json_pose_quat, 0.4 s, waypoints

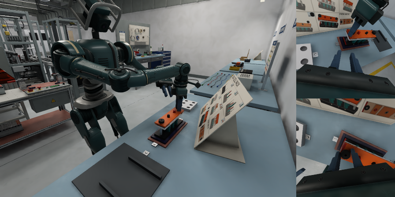R 555 21 102, 0 0 -100, 46 -89 0, 32. L 460 126 123, 55 -59 -59, -61 -77 19, 28. Base. Camera 714 -645 428, -42 82 -38, 89 46 1
{"right": {"position": [0.555, 0.021, 0.102], "rotation": [0.002, -0.971, -0.237, -0.001], "gripper": 0.032}, "left": {"position": [0.460, 0.126, 0.123], "rotation": [0.227, 0.857, -0.252, 0.388], "gripper": 0.028}, "base": [0.000, 0.000, 0.000]}

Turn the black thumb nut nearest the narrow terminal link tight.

{"right": {"rotation": [0.001, -0.774, -0.633, 0.000]}}
